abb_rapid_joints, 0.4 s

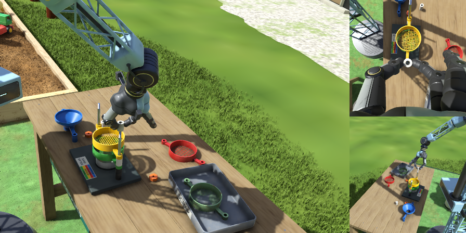R joints 5 43 46 110 -8 50 -22, 488 360 1018, -39 19 -90, 44 90 0, 15, tips 0 -20 175, 30 96 176, 0 18 177, -30 106 171. Torso joints 584. Base. Camera 1096 -392 1652, -41 75 -52, 83 54 12
MoveAbsJ [4.8,43.0,45.6,110.3,-8.5,50.4,-22.3], vmax, fine, tool0;
g_MoveTo 14.9;
Set_thumb [0.0,-20.2,175.3];
Set_index [30.3,96.2,176.0];
Set_middle [0.0,18.0,176.8];
Set_ring [-30.3,106.3,171.3];
Set_torso [583.9];
Set_base [0.0,0.0,0.0];

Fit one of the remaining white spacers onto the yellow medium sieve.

MoveAbsJ [4.3,43.8,45.0,110.7,-8.9,49.2,-22.1], vmax, fine, tool0;
g_MoveTo 0.5;
Set_thumb [0.0,-7.0,170.5];
Set_index [30.3,95.8,176.2];
Set_middle [0.0,-1.0,169.3];
Set_ring [-30.3,106.4,171.2];
